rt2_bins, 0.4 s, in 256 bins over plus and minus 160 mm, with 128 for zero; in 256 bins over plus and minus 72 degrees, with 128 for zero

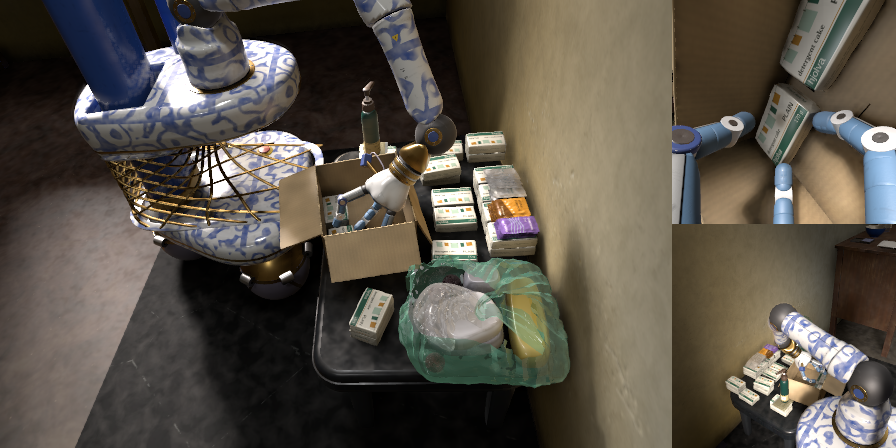R 340 -329 44, -67 -23 -70, 73 -5 -68, 60, tips 0 -38 146, 33 19 147, -33 19 146. Base. Camera 414 -1022 777, -11 70 -71, 99 2 -13

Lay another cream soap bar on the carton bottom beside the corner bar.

0 124 127 128 128 134 126 141 128 128 128 128 128 128 127 129 128 128 128 128
